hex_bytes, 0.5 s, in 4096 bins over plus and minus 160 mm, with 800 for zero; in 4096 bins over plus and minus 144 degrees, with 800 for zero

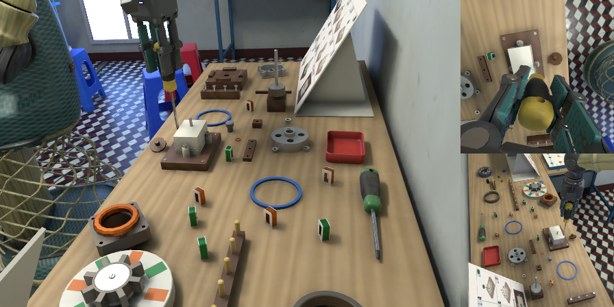R -151 217 744, 1 100 2, -80 0 60, 31. Camera 423, -4 51 86, 100 8 0

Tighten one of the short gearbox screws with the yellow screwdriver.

7CF83E8038087FDB48CF6
